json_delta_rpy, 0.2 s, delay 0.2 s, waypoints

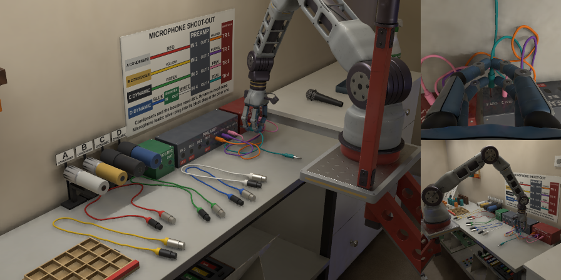R 725 -225 70, 0 11 -99, 1 99 11, 0, tips 19 -6 147, 18 6 148, -18 13 146, -18 -11 146. Base. Camera -308 1359 866, 56 -72 -41, -79 -62 0

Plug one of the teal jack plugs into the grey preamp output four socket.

{"arm": {"position": {"x": 6.1, "y": -0.2, "z": -19.9}, "rotation": {"roll": -0.1, "pitch": -0.2, "yaw": -0.2}, "thumb": {"thumb_x": -1.1, "thumb_y": 8.1, "thumb_z": -3.0}, "index": {"index_x": 0.0, "index_y": -12.1, "index_z": -5.0}, "middle": {"middle_x": 0.0, "middle_y": -7.5, "middle_z": -2.5}, "ring": {"ring_x": 0.0, "ring_y": 6.1, "ring_z": -2.0}}, "base": {"forward": 0.0, "left": 0.7, "turn_left": 0.0}}
